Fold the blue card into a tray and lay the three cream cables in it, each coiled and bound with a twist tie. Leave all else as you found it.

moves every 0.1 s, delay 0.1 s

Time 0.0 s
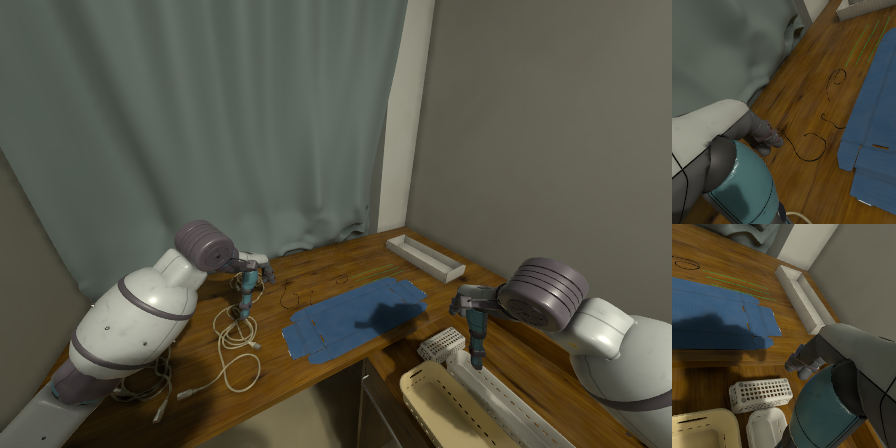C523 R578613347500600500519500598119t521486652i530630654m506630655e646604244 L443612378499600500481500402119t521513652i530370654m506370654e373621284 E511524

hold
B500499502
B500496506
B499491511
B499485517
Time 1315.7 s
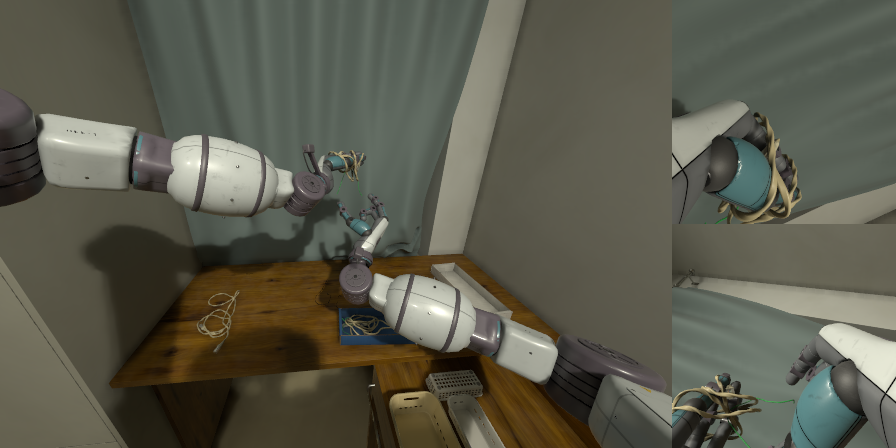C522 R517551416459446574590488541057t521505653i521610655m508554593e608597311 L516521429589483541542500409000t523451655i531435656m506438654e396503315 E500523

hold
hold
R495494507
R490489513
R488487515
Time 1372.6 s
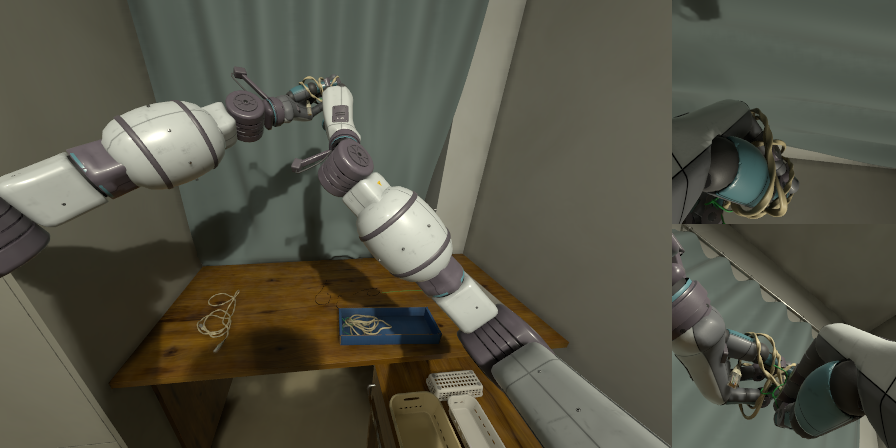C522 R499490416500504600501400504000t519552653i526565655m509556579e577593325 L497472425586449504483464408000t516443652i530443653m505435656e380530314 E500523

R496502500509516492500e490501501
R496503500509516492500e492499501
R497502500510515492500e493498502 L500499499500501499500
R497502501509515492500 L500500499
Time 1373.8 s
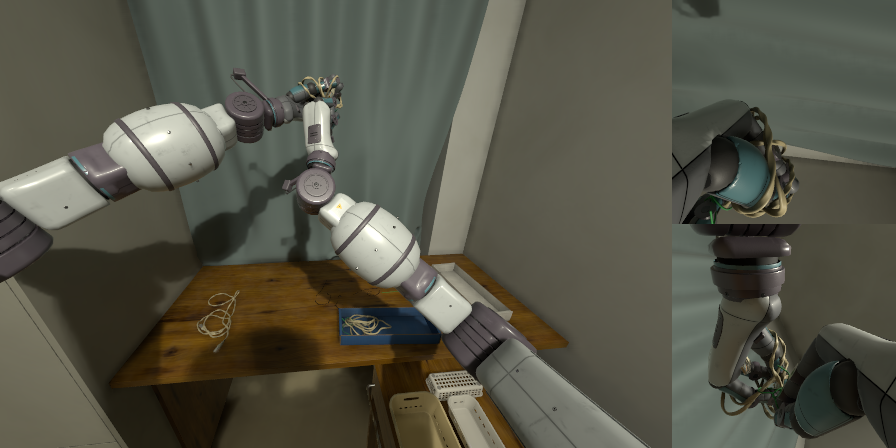C522 R498490416538475589477404483000t519553653i526565655m509556579e570593327 L497472424585448503482464408000t516443652i530443653m505435656e380532315 E500523

hold
hold
R502499499496494503500
R503498500492488506500
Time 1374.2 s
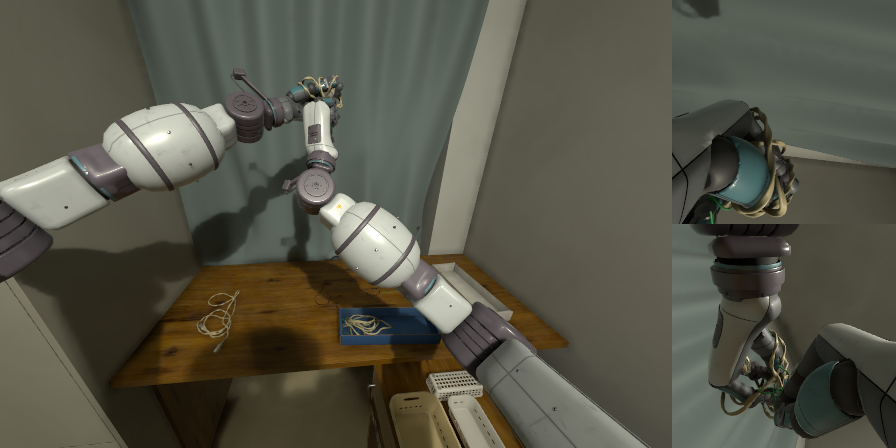C522 R498490416538476589478404483000t519553653i526565655m509556579e570593327 L497472424585448503482464408000t516443652i530443653m505435656e380532315 E500523

R504497499491485508500e508501498 L501500500
R503498499491484508500e509500498 L501500500500499501500
R503498500491484508500 L501500501
R503498500491484508500
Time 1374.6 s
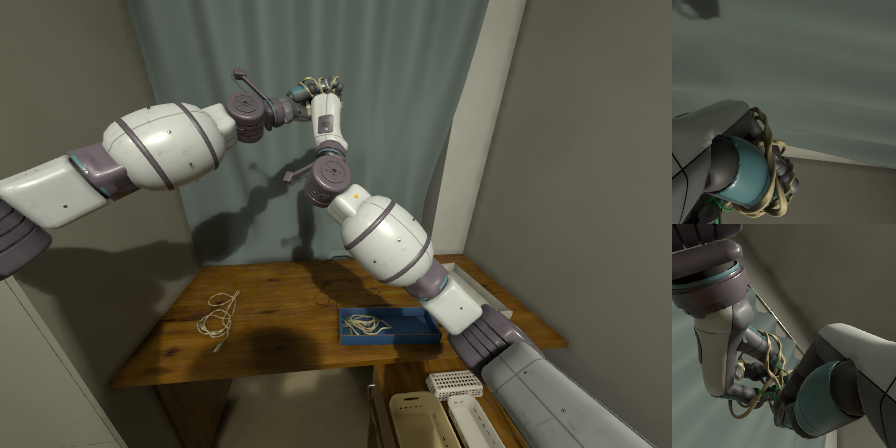C522 R499490416522489597490401492000t519553653i526565655m509556579e573594326 L497473425586449504482464408000t516443652i530443653m505435656e380531315 E500523

R503499501491485508500 L500501501
R504499501491485508500e513496499 L500501501500499501500
R504498502491484508500e515494499
R504497501491484508500e515493499 L501499500
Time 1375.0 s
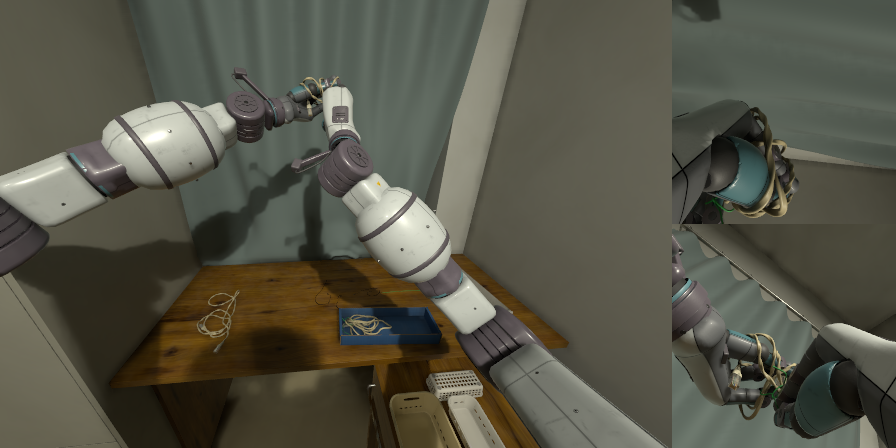C522 R500490417497505600503400505000t519553653i526565655m509556579e576594325 L497473425586449505484464408000t516443652i530443653m505435656e380530314 E500523

R504499501491484508500e515494499
R504499502491484508500 L500501501501500501500
R504499503491484508500 L500501502
R504498503491485508500
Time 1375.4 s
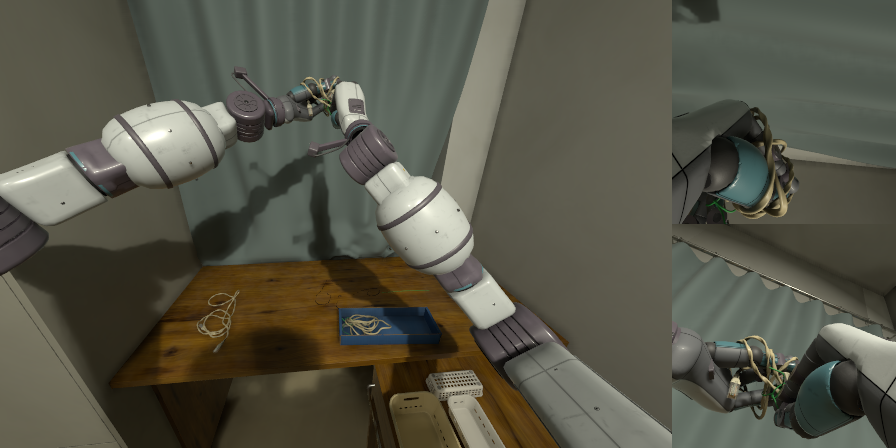C522 R500490417476515596511402518000t519553653i526565655m509556579e582591325 L498473425586450505484464408000t516443652i530443653m505435656e380530314 E500523

R504500503491485508500 L501499500500499500500
R504500502491484507500 L500500500
R504500503491484507500 L500499500500499501500
R503499503491484508500e521487496 L501501501
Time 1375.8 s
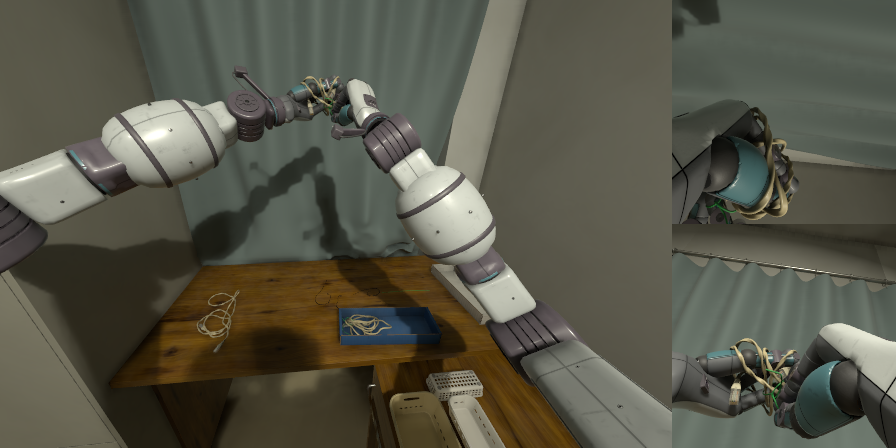C522 R500490418454523585516407534000t519553653i526565655m509556579e589588324 L498473425587450505485465408000t516443652i530443653m505435656e380529314 E500523

R503500504491484508500
R503500504491484508500
R503502504491484507500 L500501501501500501500
R503501504491484507500
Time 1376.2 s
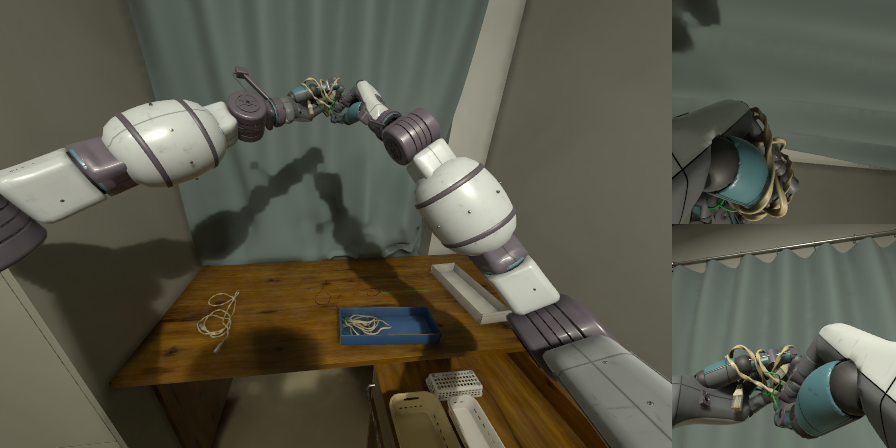C522 R500491419430527567517416551000t519553653i526565655m509556579e597583322 L498473426587451506486465407000t516443652i530443653m505435656e380528314 E500523

R502500504491484508500 L501499501
R502501504491483508500 L501499500500499501500
R502501504492483507500
R503501504491484507500 L500499500
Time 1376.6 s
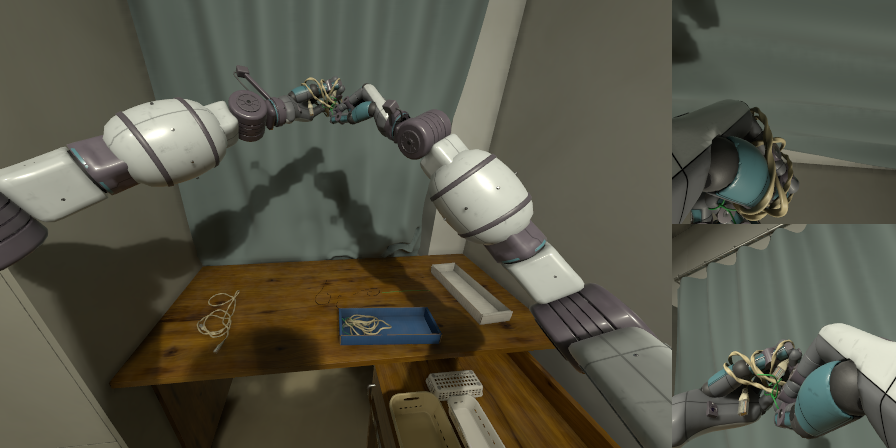C522 R500491419414525545512425565000t519553653i526565655m509556579e605576321 L498473426588452506487465407000t516443652i530443653m505435656e380528314 E500523

R502501504491484508500
R501502505491484508500 L500501502
R501502506491484507500 L499501502500499501500
R500502505491484507500 L500501502
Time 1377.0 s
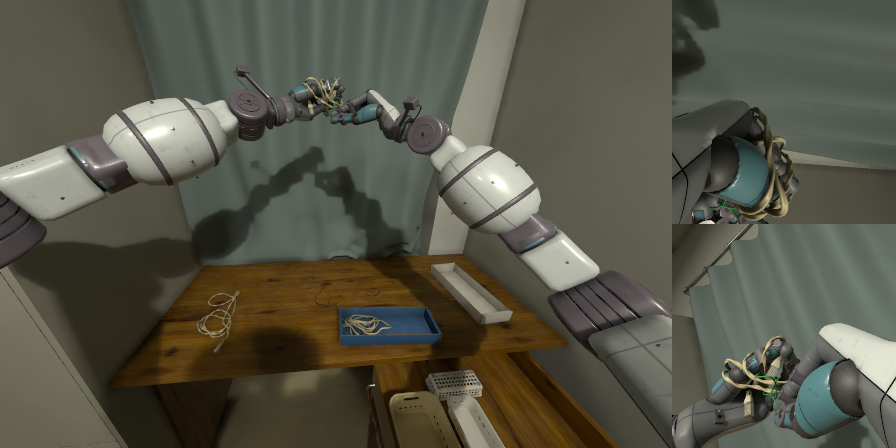C522 R501491420405520524505433574000t519553653i526565655m509556579e610569320 L498473426588452506487465407000t516443652i530443653m505435656e380527314 E500523

R499501504491483508500
R499502504491483508500 L500500500501500500500
R499501504492484508500 L500500500501499501500
R500502504492484508500 L500500501
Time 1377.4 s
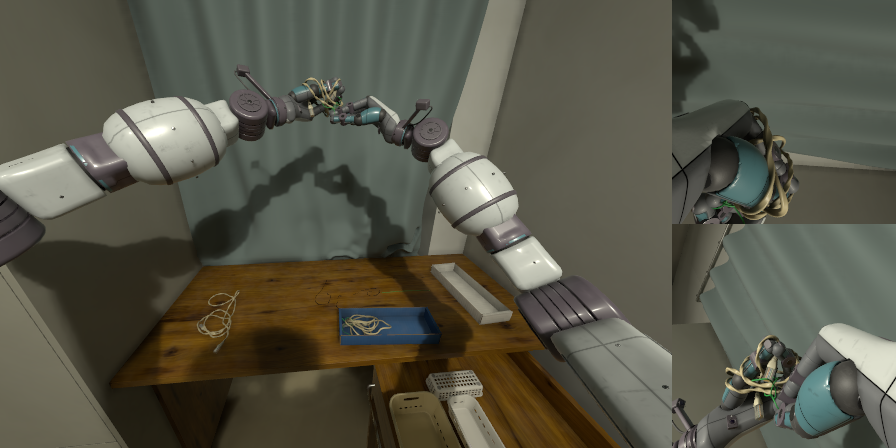C522 R501491421401510496491444582000t519553653i526565655m509556579e599574324 L498474427588453506489466407000t516443652i530443653m505435656e380527314 E500523

R499503504491484507500
R499502504491484507500
R499502504491484508500 L501500501
R498503504492484508500 L501500501501499501500
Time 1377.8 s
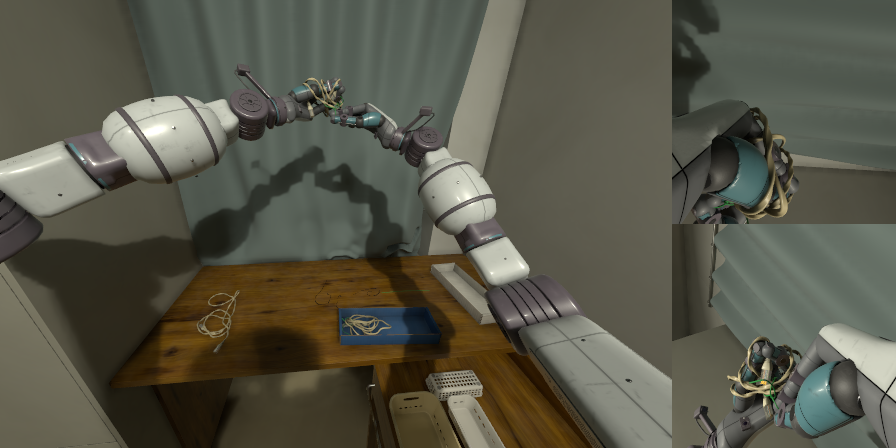C522 R501492422403499475479452585000t519553653i526565655m509556579e587576328 L498474427588454507490466407000t516443652i530443653m505435656e380526314 E500523

R498503504492484507500
R498501503491484508500
R497502502491485508500 L500500500
R497503502491485509500 L500501501500500501500
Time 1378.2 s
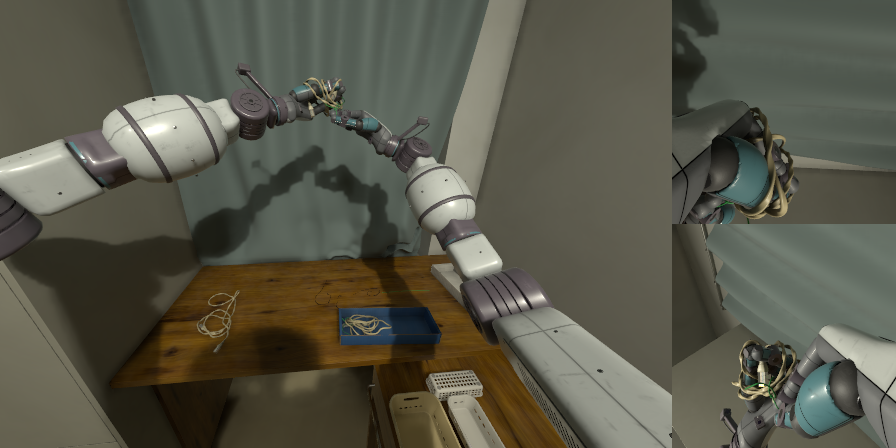C522 R500492422412484455464459584000t519553653i526565655m509556579e576574331 L499473427589454507491467406000t516443652i530443653m505435656e380525314 E500523

R497502502491486509500
R497503502490487509500
R497503501490487510500e484502502 L500500501500499500500
R498502500490488510500t506530487i505470486
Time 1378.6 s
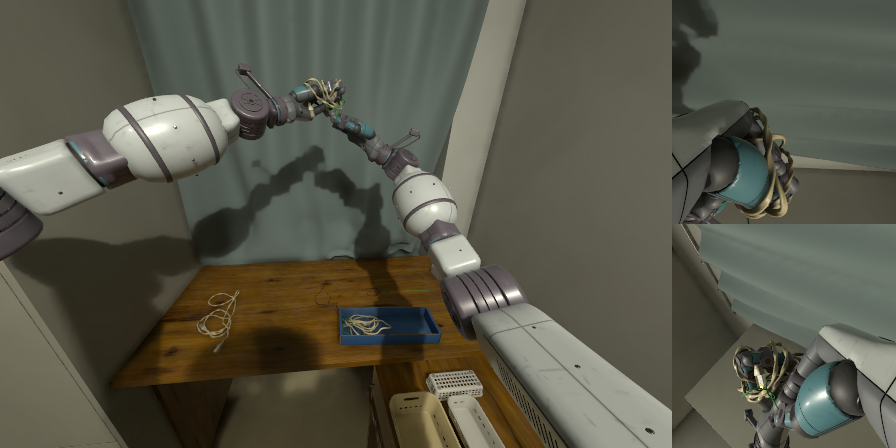C522 R500493422428464440451466580000t519553653i526565655m509556579e567574333 L499474428589455507491467406000t516443652i530443653m505435656e381525314 E500523

R498501500491489509500t505517493i503483493m500499503 L501500500
R498501499492491507500t503492499i498507499m500498509 L501500500500500501500
R498501500494493506500t503479501i496523500m500500510
R499502500496495504500t503475501i496526501m500500508
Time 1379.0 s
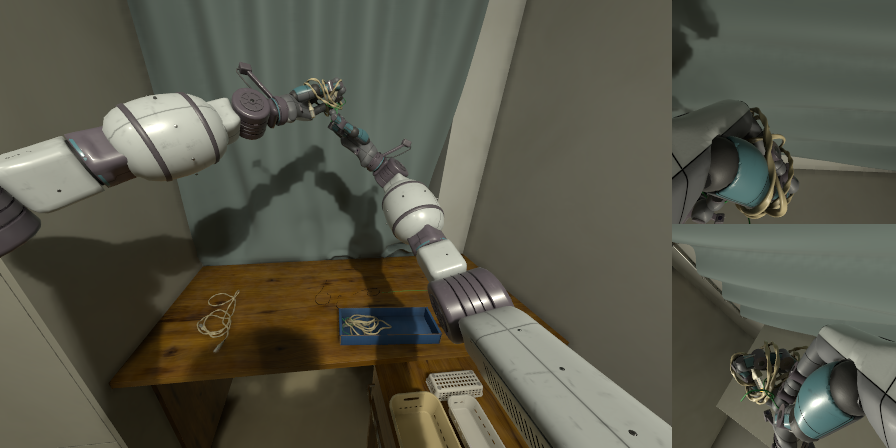C522 R500492422443448436443469576000t520551652i526566654m509554584e561576333 L499474428589456508492467406000t516443652i530443653m505435656e381524313 E500523

R499501500498497503500t501477501i497522500m500500507
R500500500t500489499i499508499
hold
hold
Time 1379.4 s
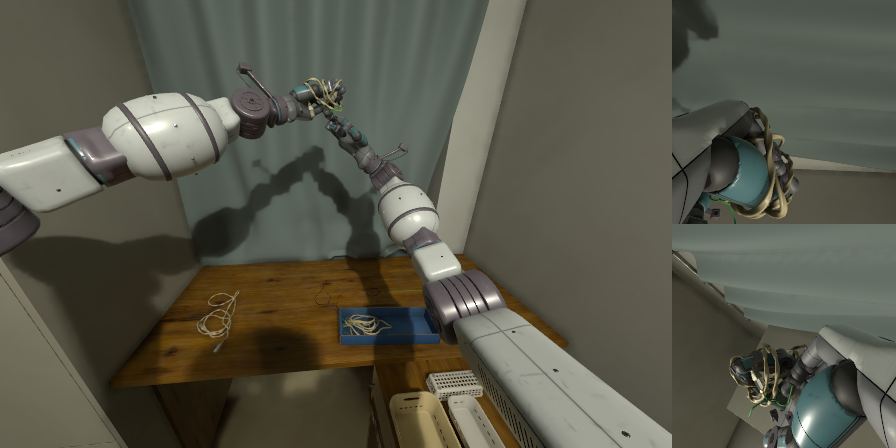C522 R499493422447445436442469575026t522526653i522590655m509554593e559577333 L499474428589456508492467406000t516443652i530443653m505435656e381523313 E500523

Ri499500500
hold
hold
R500501500499501500500 L500501500
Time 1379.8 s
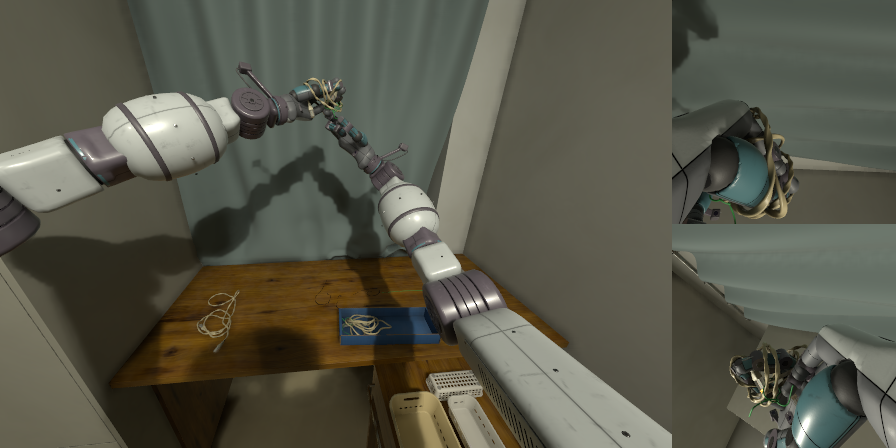C522 R499493422447445436442469575026t522526653i522590654m509554593e559577333 L499474428589456508492467406000t516443652i530443653m505435656e381523313 E500523

R500507498494503503500 L500504500501500501500
R500512496490506506500 L501507499501500502500
R500511497 L501506500
R500502498497502502500
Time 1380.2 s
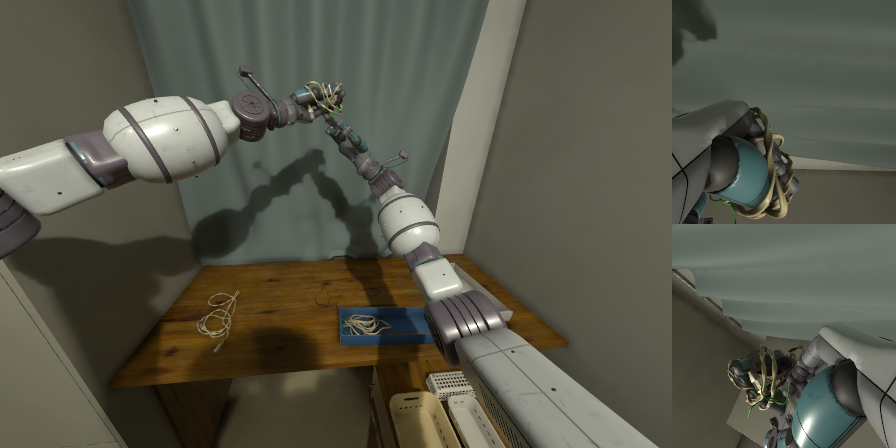C522 R499496421446437444447473581026t522526653i522590654m509554593e560586330 L499476428590457508493467406000t516443652i530443653m505435656e380524313 E500523

hold
hold
hold
hold
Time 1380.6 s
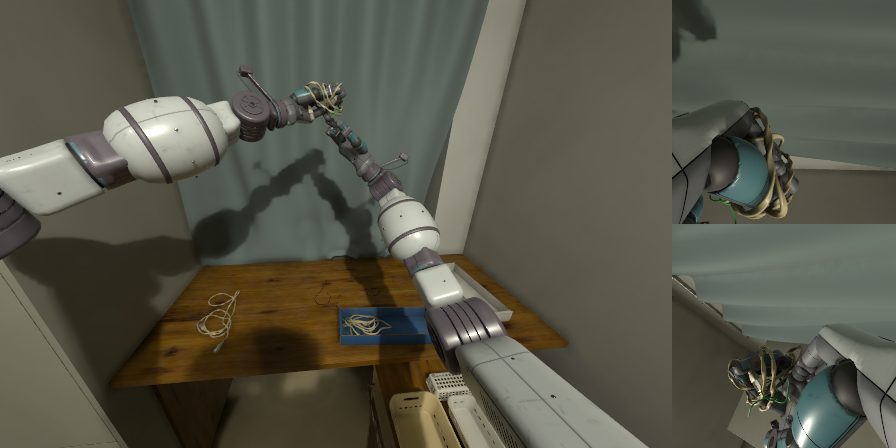C522 R499495421447436445448474581026t522526653i522590654m509554593e560590329 L499476428590457508492467406000t516443652i530443653m505435656e380524314 E500523

hold
hold
hold
R500506498495503504500 L500503500500500501500
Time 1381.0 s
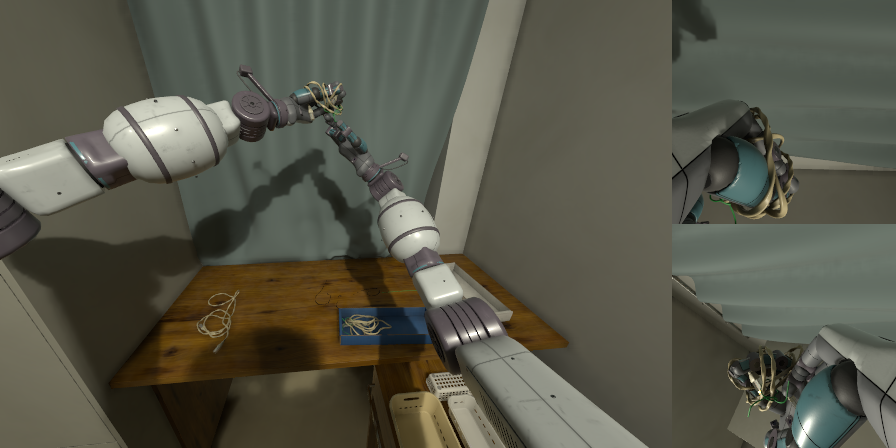C522 R499495421447436445448474581026t522526653i522590654m509554593e560590329 L499476428590457508492467406000t516443652i530443653m505435656e380524313 E500523

R499513496490506507500 L500507500500499502500
R499519495487508508500 L500511500500499502500
R499514493487508509500 L500508499501500502500
R499514493487508509500 L501508498
